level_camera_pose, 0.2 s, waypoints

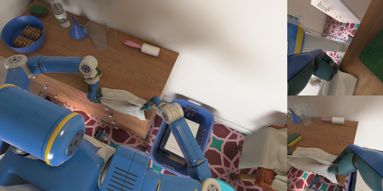R 20 931 305, -69 72 -8, 31 39 86, 0, tips 19 35 126, 17 49 125, 6 45 62. L -205 983 372, 47 88 -1, 43 -22 88, 0, tips 13 -53 116, 16 -63 125, 7 -45 63. Base. Camera 1791, 2 93 37, 100 -2 0
R505733326431572492531539586000t500500500i500500500m500500500 L449746343547588499543478588000t500500500i500500500m500500500 B500500500

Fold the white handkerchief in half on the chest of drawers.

R504733325431571490531542585000t499527490i504480491 L448746342547588499543477587000t506482490i508539478 B500501500
